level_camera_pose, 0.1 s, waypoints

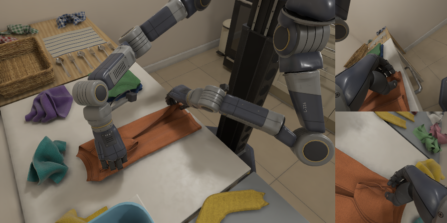R -161 592 388, -14 96 24, 48 28 -83, 19, tips 15 31 124, 20 64 126, 4 66 126, -13 64 122, -29 67 110. L 45 604 637, -17 95 25, 54 31 -78, 18, tips 15 -31 124, 22 -64 126, 4 -64 125, -13 -65 122, -28 -66 110. Base. Camera 1415, 0 71 70, 100 0 0
R460648347486596524548528417019t500500500i500500500m500500500r500500500l500500500 L511651409483595525554531422018t500500500i500500500m500500500r500500500l500500500 B500500500

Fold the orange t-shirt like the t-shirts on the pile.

R461648345493599512549514414027t500495500i500503500m500502499r500504500l501504499 L513651407491599513556516419027t500505501i499496500m500496501r500498499l501496499 B499500500
